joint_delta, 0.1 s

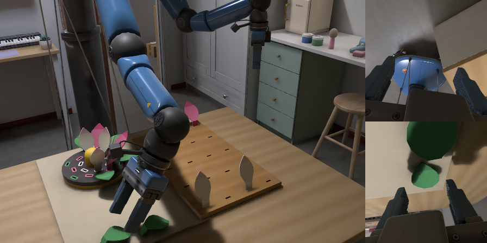R joints 56 39 43 -36 -77 -94, 304 -777 58, -42 -41 -81, 71 -71 0, 62. L joints -22 32 82 0 -113 21, 572 22 160, 0 0 -100, 0 -100 0, 94. Torso joints 717. Base. Camera 553 -1325 581, -18 87 -45, 98 19 -3

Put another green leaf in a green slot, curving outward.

R503505485499509504500 L500500501500500500500 B500500500
